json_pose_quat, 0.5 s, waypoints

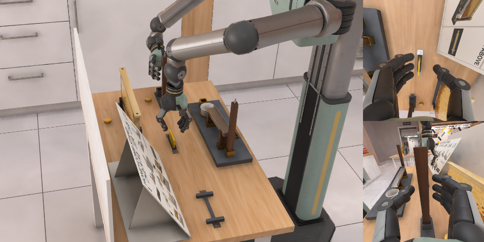R 508 -224 161, 5 100 -7, 100 -5 1, 37, tips 0 -28 145, 23 27 146, 0 27 146, -23 27 146. L 554 102 132, 0 0 -100, 100 0 0, 40, tips 0 30 145, 23 -28 146, 0 -28 146, -23 -28 146. Base. Camera 961 1574 1266, -23 -78 -59, -96 26 3
{"right": {"position": [0.508, -0.224, 0.161], "rotation": [0.468, -0.527, -0.507, -0.496], "gripper": 0.037, "thumb": [0.000, -0.028, 0.145], "index": [0.023, 0.027, 0.146], "middle": [0.000, 0.027, 0.146], "ring": [-0.023, 0.027, 0.146]}, "left": {"position": [0.554, 0.102, 0.132], "rotation": [0.003, 0.708, 0.706, -0.001], "gripper": 0.040, "thumb": [0.000, 0.030, 0.145], "index": [0.023, -0.028, 0.146], "middle": [0.000, -0.028, 0.146], "ring": [-0.023, -0.028, 0.146]}, "base": [0.000, 0.000, 0.000]}

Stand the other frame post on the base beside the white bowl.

{"right": {"position": [0.508, -0.225, 0.161], "rotation": [0.468, -0.527, -0.507, -0.497], "gripper": 0.013, "thumb": [0.000, -0.017, 0.144], "index": [0.023, 0.017, 0.146], "middle": [0.000, 0.017, 0.146], "ring": [-0.023, 0.017, 0.146]}, "left": {"position": [0.554, 0.101, 0.132]}}
